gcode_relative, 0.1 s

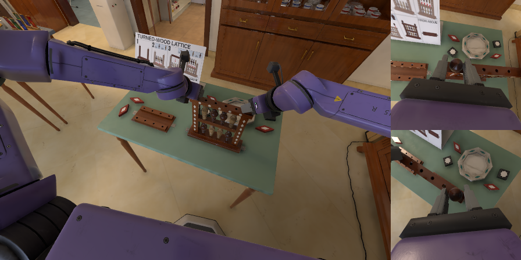R 532 -97 279, 49 32 -81, 54 -84 0, 38. L 570 106 280, 69 -19 -70, -25 -97 1, 38. Base. Camera 120 14 696, 55 11 -83, 20 -98 0

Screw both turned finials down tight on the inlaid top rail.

T1 G91 G1 X0.1 Y-0.3 Z-0.4 A-2.3 B3.6 C0.2 S38.4
T2 G91 G1 X-0.2 Y0.1 Z-0.6 A0.7 B3.4 C1.0 S38.4
